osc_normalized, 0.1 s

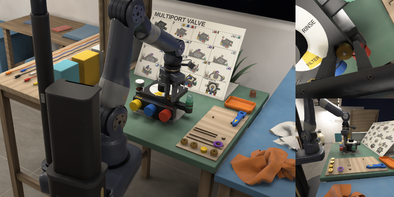R 401 -135 120, 0 0 -100, -57 -82 0, 33. Base. Camera -966 -470 870, 84 27 -48, 32 -95 4

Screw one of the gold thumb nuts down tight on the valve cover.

[0.001, 0.000, -0.003, 0.000, 0.000, 0.341, 0.41, 0.000, 0.000, 0.000]
